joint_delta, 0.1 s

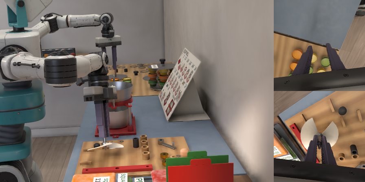R joints 99 66 -103 132 -96 101 -67, 328 -329 93, -2 -30 -95, 73 65 -22, 11. L joints 119 60 -115 85 -76 91 -56, 491 408 178, 1 0 -100, -98 -22 -1, 40. Torso joints 375. Base. Camera 150 -1562 571, 23 94 -26, 97 -25 -4

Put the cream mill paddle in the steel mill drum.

R555449526464598529581489 L499500500499500499499500 T501 B500500500
